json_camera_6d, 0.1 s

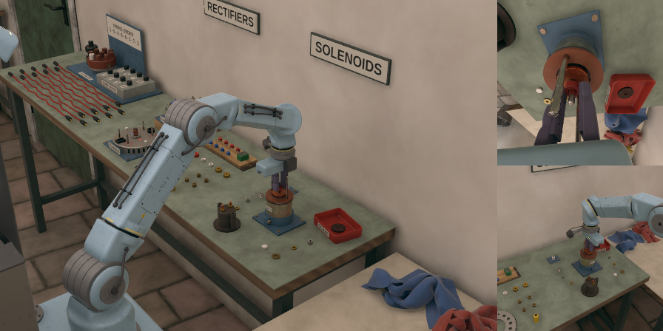R 93 51 1900, 1 88 48, 79 -30 53, 17. Camera 1080, -1 -88 -48
{"arm": {"position": [0.093, 0.051, 1.900], "rotation": [-0.609, -0.370, 0.701, 0.793, -0.298, 0.532], "gripper": 0.017}}

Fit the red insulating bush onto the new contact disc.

{"arm": {"position": [0.093, 0.055, 1.902], "rotation": [-0.609, -0.370, 0.701, 0.793, -0.298, 0.531], "gripper": 0.010}}
